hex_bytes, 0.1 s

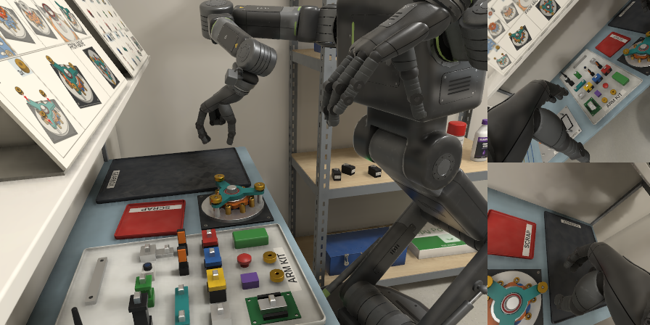R -77 291 880, 0 100 0, -93 0 38, 49, tips 15 15 124, 24 79 126, 6 79 126, -10 40 66, -21 39 59. L 172 133 488, 1 100 0, 100 -1 -3, 96, tips 15 12 123, 21 -106 124, 4 -106 125, -13 -107 122, -28 -104 102. Base. Camera 1185, -2 38 93, 100 4 0

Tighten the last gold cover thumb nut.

done
